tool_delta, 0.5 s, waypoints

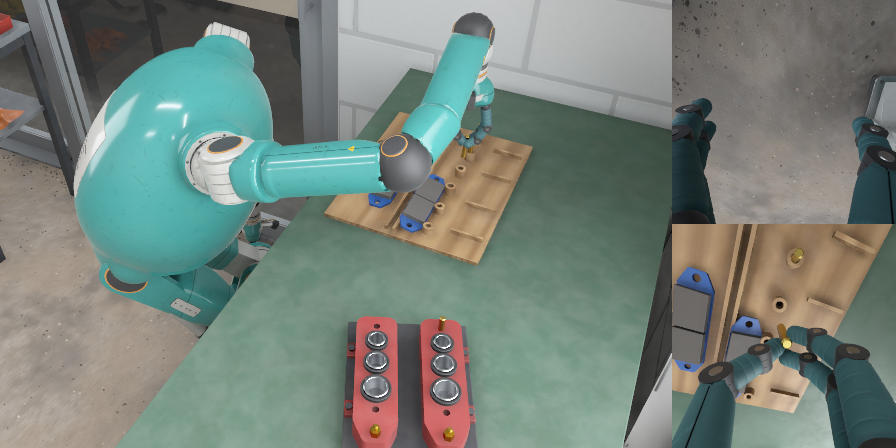R 257 840 1157, 7 100 3, 100 -7 -6, 0, tips 0 -8 145, 12 11 147, -12 2 143. L -261 1595 1588, 0 100 0, 10 0 -100, 126, tips 0 75 145, 12 -74 147, -12 -74 147. Base. Camera 1812, 0 68 73, 100 0 0

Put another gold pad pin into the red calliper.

R360491464501499500500t500508497i500486494m500498499 L500499500500500500500 B500500500
